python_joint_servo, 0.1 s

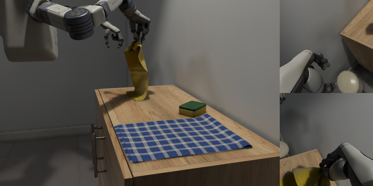R joints 61 59 -43 118 74 -72 16, 457 -149 247, 11 8 -99, 81 57 13, 0, tips 15 38 125, 25 49 125, 5 49 126, -10 43 56, -22 42 51. L joints 103 79 -98 132 70 -64 44, 396 210 198, -1 0 -100, -97 25 1, 42, tips 15 -18 124, 24 -75 126, 6 -75 125, -10 -41 66, -21 -39 60. Torso joints 574. Camera 179 -1264 309, 24 94 -25, 97 -24 0
right.servo_j([1.072, 1.030, -0.755, 2.053, 1.299, -1.265, 0.278])
right.gripper.move(0.000)
right.move_thumb(0.015, 0.038, 0.125)
right.move_index(0.025, 0.049, 0.125)
right.move_middle(0.005, 0.049, 0.126)
right.move_ring(-0.010, 0.043, 0.056)
right.move_little(-0.022, 0.042, 0.051)
left.servo_j([1.791, 1.379, -1.716, 2.309, 1.226, -1.112, 0.769])
left.gripper.move(0.042)
left.move_thumb(0.015, -0.018, 0.124)
left.move_index(0.024, -0.075, 0.126)
left.move_middle(0.006, -0.075, 0.125)
left.move_ring(-0.010, -0.041, 0.066)
left.move_little(-0.021, -0.039, 0.060)
torso.move(0.574)

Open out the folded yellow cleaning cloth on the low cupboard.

right.servo_j([1.162, 1.005, -0.749, 1.993, 1.471, -1.290, 0.110])
right.move_thumb(0.017, 0.057, 0.118)
right.move_index(0.022, 0.040, 0.122)
right.move_middle(0.005, 0.040, 0.121)
left.servo_j([1.790, 1.380, -1.716, 2.310, 1.224, -1.111, 0.769])
